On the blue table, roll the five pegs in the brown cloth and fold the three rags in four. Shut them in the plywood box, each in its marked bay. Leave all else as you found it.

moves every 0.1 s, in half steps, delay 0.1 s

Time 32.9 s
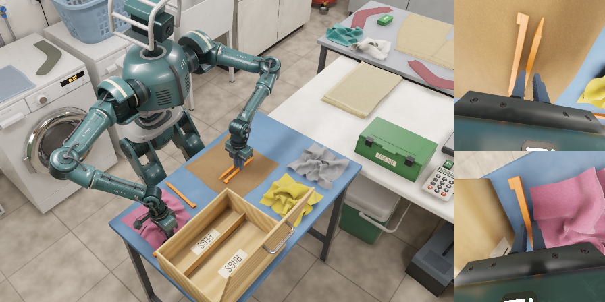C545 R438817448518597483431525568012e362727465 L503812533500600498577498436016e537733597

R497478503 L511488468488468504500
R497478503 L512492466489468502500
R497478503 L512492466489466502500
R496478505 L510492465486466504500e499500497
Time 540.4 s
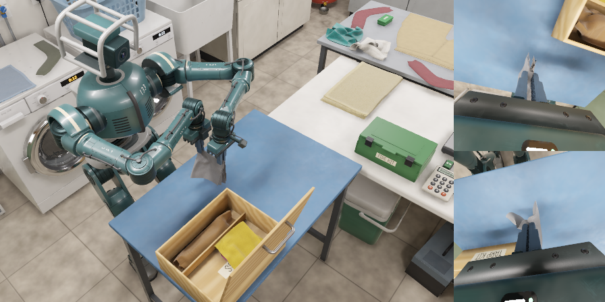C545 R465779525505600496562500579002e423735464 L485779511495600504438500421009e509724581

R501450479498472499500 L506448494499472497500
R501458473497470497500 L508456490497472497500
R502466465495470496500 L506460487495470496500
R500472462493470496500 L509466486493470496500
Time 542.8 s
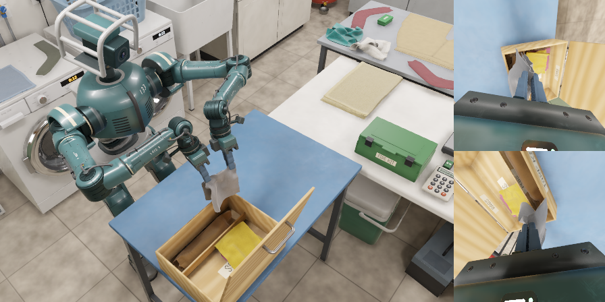C545 R476756465533592479453535581002e397718435 L496753478521593471547464419009e505711565

R524498436484478497500e486510491 L514502454484480497500e491498471
R525498439486480497500 L516502455484482497500e491502471
R527500439487482495500 L518506453486482497500
R530502443487486495500 L523508451489486496500
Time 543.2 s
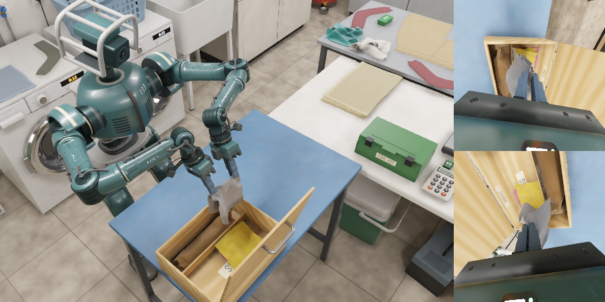C545 R481755452538589475442544569002e394719433 L499754468528589465557455431009e503711560

R535506442487490494500 L528510448489490496500
R538508445489494494500 L532510450489494494500
R538510445489494494500 L534512450489494494500
R535514448490496492500 L531516452489496494500
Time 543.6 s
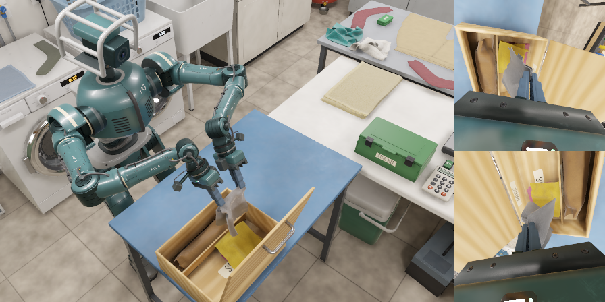C545 R488756440543586471438551560002e394721433 L505755458534586461561449440004e500714553

R533520454490496492500 L529522457489496494500
R527532463492496493500 L525532464492498493500
R522544474493498496500 L521544475494498494490
R517552481496500494500e504522501 L517554481496500494500e496524488
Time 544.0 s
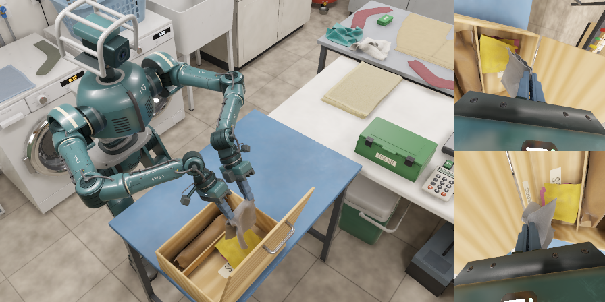C545 R495760431548581467439558554002e396724434 L511760449538581456561442445004e498718547

R515552486496500494500 L513554486495500496500e498524493
R510542491 L510540491e498516493
R504528495 L506526494497500497500e500514500
R503512497498500499500 L503512497
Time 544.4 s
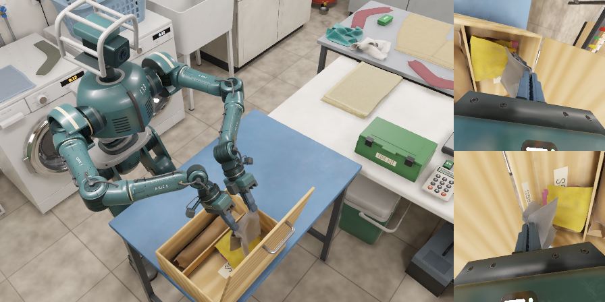C545 R498771427550579465441561553002e396728434 L514770446541579454559439447004e498722546

hold
hold
hold
hold
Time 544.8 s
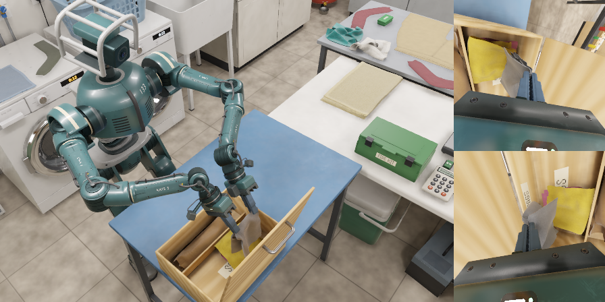C545 R498773427550579465441561552002e397729434 L514772445542578454558438447004e498723545

hold
hold
hold
hold
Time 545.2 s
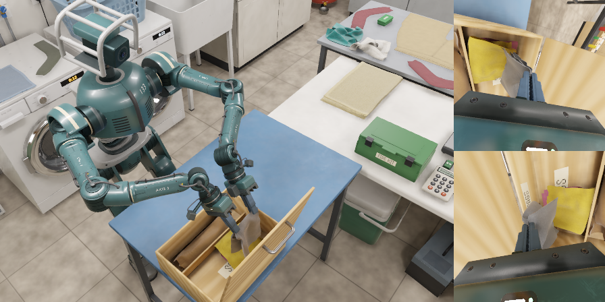C545 R498772427550579465441561552002e397729434 L514772445542578454558438447004e498723545

hold
hold
R504500495499500497500 L506500496498500499500
R510500491498500495500 L511502491497498497500
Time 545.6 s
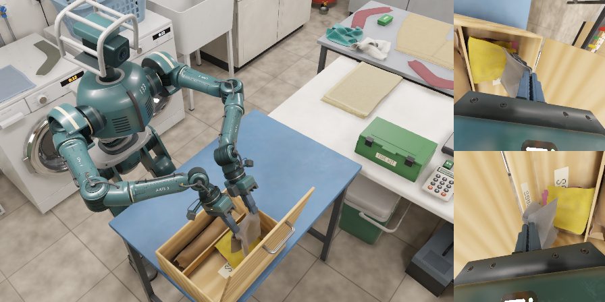C545 R498772427550579465441561552002e397729434 L514772445542578454558438447004e498723545

R516502484494500494500 L516504484496498494500
R520502479492500491500 L521504482494500494500
R522502478492502491500 L524504479492500493500
R523502476492502491500 L524504479492500491500
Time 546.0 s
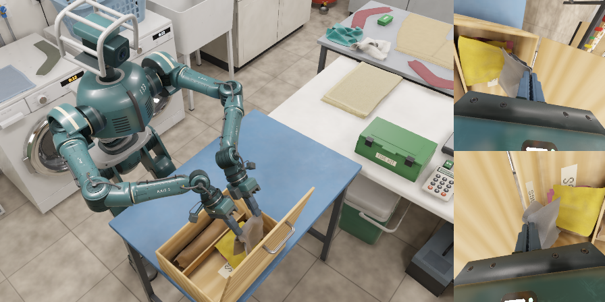C545 R501773424554575462444566550002e397730435 L518773443544576452557435450004e497725544

R523504476494500494500 L524504479492500491500
R522506478494500494500 L524506479492500493500
R522504480494500494500 L524506479494500494500
R522506478494500494500 L524506481496500494500
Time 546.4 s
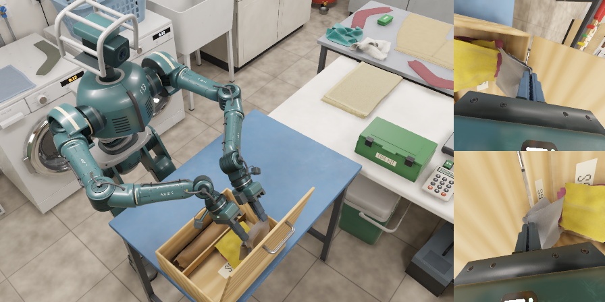C545 R506773420557571459447570548002e400732437 L523774438548571448553429453004e495727541

R520510479496500494500 L521508482496500494500
R517514482495500496500 L518514485
R510520489 L512522489497498497500
R506524494 L508526494
